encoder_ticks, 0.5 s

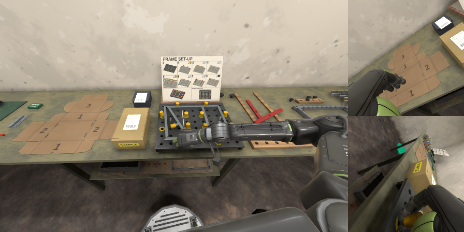R joints 77 60 -105 125 49 -23 -12, 409 -107 875, 47 9 -88, 4 99 13, 6, tips 14 37 123, 22 54 123, 6 61 125, -10 43 56, -22 42 51. L joints 74 108 -34 120 104 -86 20, 300 432 1178, 0 0 -100, -100 0 0, 96, tips 15 12 123, 21 -106 124, 4 -106 125, -13 -107 122, -28 -104 102. Torso joints 418. Base. Head -10 45. Camera 98 -12 1390, 70 -13 -71, -18 -98 0
2927,2729,854,3468,2611,1785,1916,6,14,37,123,22,54,123,6,61,125,-10,43,56,-22,42,51,2890,3271,1655,3418,3229,1067,2272,96,15,12,123,21,-106,124,4,-106,125,-13,-107,122,-28,-104,102,418,0,0,2048,1933,2559

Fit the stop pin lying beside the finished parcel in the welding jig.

2967,2736,842,3483,2649,1766,1907,0,14,39,123,23,56,124,6,57,124,-10,43,57,-21,42,51,2890,3272,1654,3419,3229,1069,2271,96,15,12,123,21,-106,124,4,-106,125,-13,-107,122,-28,-104,102,419,0,0,2048,1934,2559
